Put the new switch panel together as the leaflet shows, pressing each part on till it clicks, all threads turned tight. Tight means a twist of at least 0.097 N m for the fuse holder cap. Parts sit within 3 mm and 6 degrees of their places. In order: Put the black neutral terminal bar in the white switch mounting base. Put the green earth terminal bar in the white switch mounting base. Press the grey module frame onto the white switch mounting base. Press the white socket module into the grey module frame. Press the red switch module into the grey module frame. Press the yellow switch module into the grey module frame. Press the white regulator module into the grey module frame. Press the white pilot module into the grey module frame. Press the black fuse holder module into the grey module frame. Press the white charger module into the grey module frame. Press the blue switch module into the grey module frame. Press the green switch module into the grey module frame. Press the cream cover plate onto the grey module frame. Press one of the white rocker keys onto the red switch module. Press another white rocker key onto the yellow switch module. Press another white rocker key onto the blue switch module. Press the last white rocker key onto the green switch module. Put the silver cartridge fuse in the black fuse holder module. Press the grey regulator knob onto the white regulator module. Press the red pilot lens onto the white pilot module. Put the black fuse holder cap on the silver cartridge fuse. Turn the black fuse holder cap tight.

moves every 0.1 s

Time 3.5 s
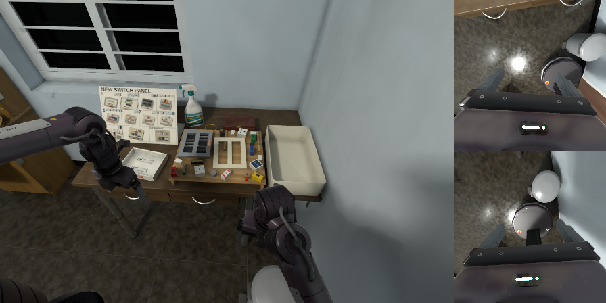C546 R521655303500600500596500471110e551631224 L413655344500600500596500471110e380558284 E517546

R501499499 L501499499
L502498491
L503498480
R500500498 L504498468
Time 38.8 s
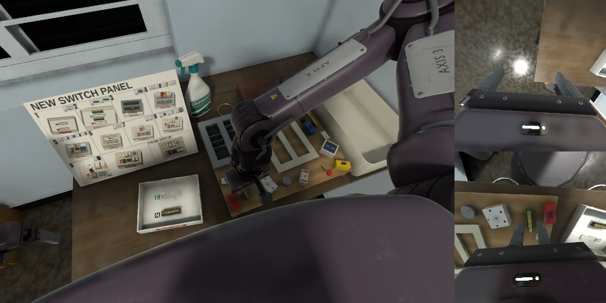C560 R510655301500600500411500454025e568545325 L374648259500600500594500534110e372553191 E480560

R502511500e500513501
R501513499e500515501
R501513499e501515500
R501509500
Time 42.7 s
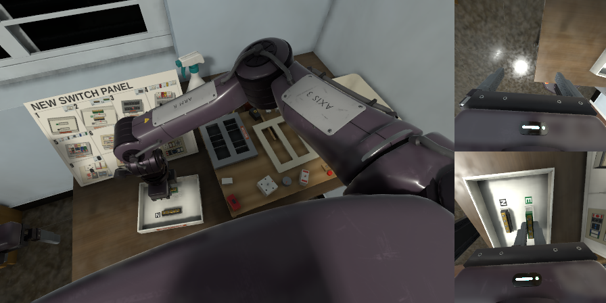C560 R450666303500600500484500599012e515564318 L375648259500600500594500534110e372553191 E480560

R502503500
R502507500
R501510499
R501512499
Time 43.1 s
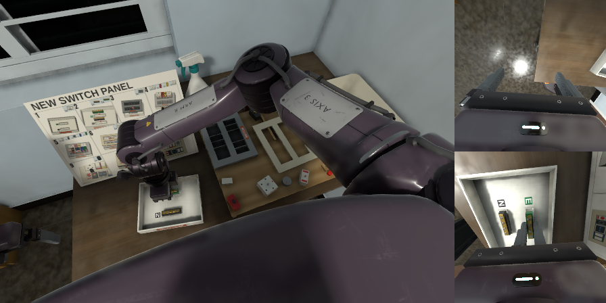C560 R450670303500600500484500599012e514566318 L375648259500600500594500534110e372553191 E480560

R501512500
R501509500
R501505499
R501505499
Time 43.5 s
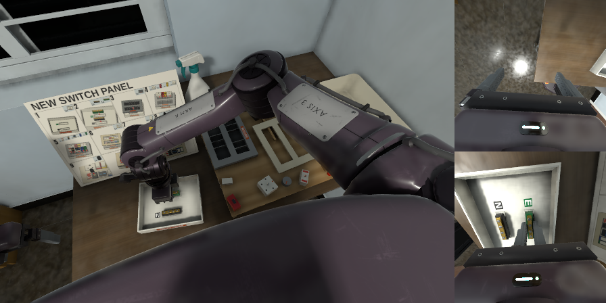C560 R450674303500600500484500599012e514568317 L375648259500600500594500534110e372553191 E480560

R501507499
R501509500
R501512500
R501512500
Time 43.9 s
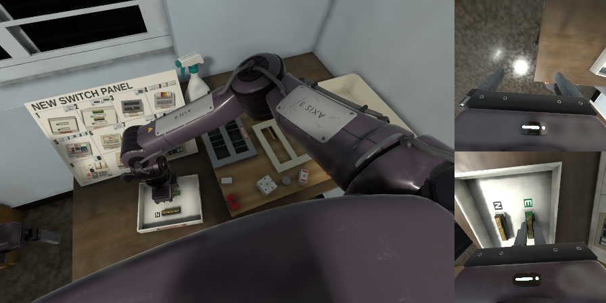C560 R449674304500600500484500599012e512569317 L374648260500600500594500534110e371553192 E480560

hold
R501507500
R502503500
R501502500
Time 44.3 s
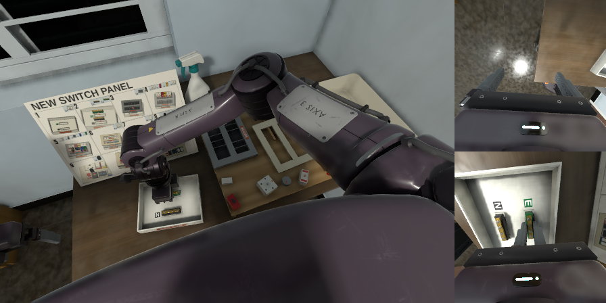C560 R450674303500600500484500599012e513569317 L375648260500600500594500534110e372553191 E480560

hold
R502502499
hold
R502502499500500500510
R502501499500500500507
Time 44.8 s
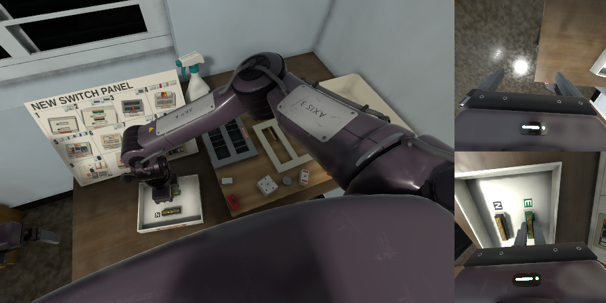C560 R450674303500600500484500599012e514569317 L375648259500600500594500534110e372553191 E480560

R502500499
hold
R501499499
hold
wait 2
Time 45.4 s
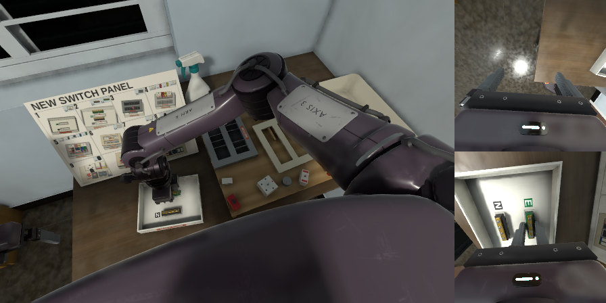C560 R450674303500600500484500599019e514569316 L375648259500600500594500534110e372553191 E480560

hold
R501489500500500500514
R502476500
R503464500500499500500e504477507
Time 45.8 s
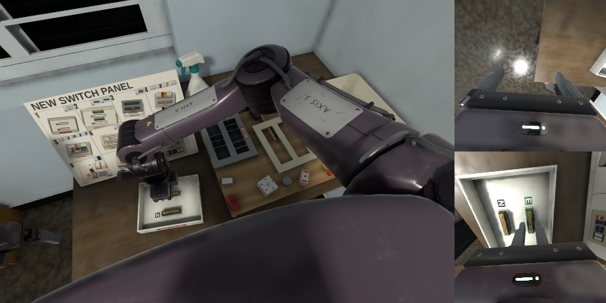C560 R451667303500600500483500599019e515566318 L375648259500600500594500534110e372553191 E480560

R506458503500496500500
R518463515500485500500
R531472527500472500500
R537484532500464499500
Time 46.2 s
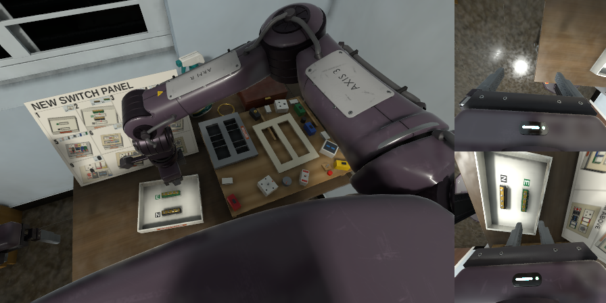C560 R460652312500600501454499589033e524554323 L375648259500600500594500534110e372553191 E480560

R537494532500461499500
R535499530500460500500e527480506
R533500529500459500500
R533499528500459500500
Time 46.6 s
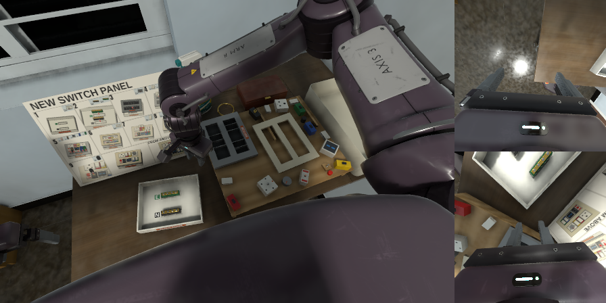C560 R474651325500600500411500546033e537544326 L375647259500600500594500534110e372553190 E480560

R534499529500459500500
R536500531500460500500
R537500532500461500500
R535501531500466500500e523498500
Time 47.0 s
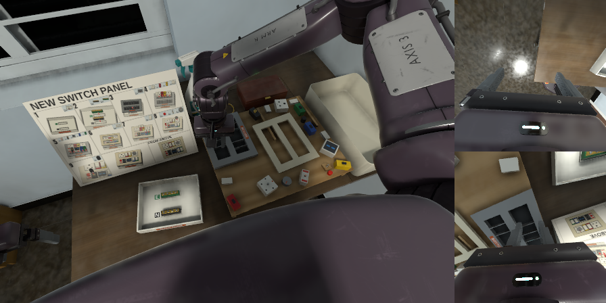C560 R490651339500600500401500487033e548538326 L375647259500600500594500534110e372553190 E480560

R531503527500473500500e524509501
R522509518500483500500e515512501
R512512510501492500500e506512501
R505509503e501509501
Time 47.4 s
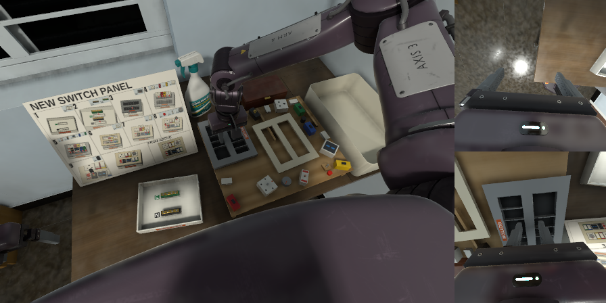C560 R498656346500600500406500466033e555543327 L374648259500600500594500534110e371553190 E480560

Re499505501
R501499499500500500500
hold
R502500499
